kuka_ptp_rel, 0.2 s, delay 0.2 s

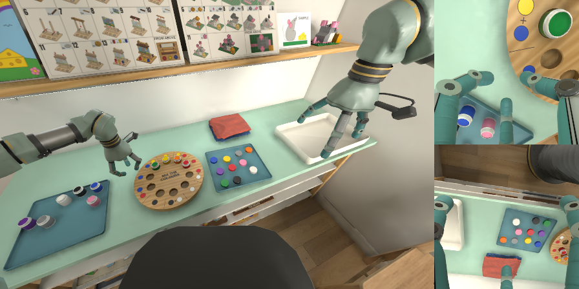R joints 110 57 -82 108 -125 141 91, 423 -305 1114, 0 0 -100, 0 100 0, 142, tips 0 -82 147, 71 41 147, -71 41 147. L joints 83 57 -93 91 -124 98 -81, 510 375 856, 0 0 -100, 7 -100 0, 40, tips 0 28 146, 24 -14 146, -24 -14 146. Torso joints 342. Base. Camera 108 0 1381, 72 -1 -69, -1 -100 0

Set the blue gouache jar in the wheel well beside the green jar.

L: PTP_REL {A1 -0.16, A2 4.46, A3 -0.22, A4 -0.80, A5 0.95, A6 -0.87, A7 -4.93}
L: GRIP(41.9)
